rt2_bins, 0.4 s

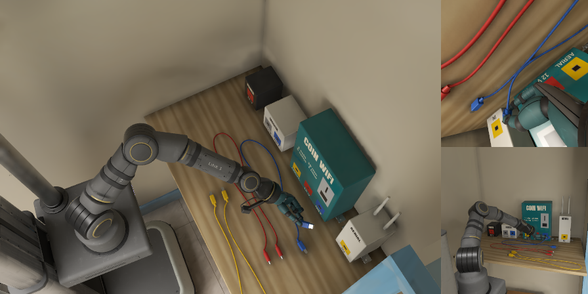R 615 -206 899, 28 -93 -23, 68 36 -64, 2, tips 14 27 105, 17 47 106, 5 37 52. Base. Camera 291 -516 2254, 13 41 -90, 93 -37 -4

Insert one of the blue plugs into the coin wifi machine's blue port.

0 128 145 131 82 179 174 254 128 128 128 128 128 128 128 128 128 128 128 128
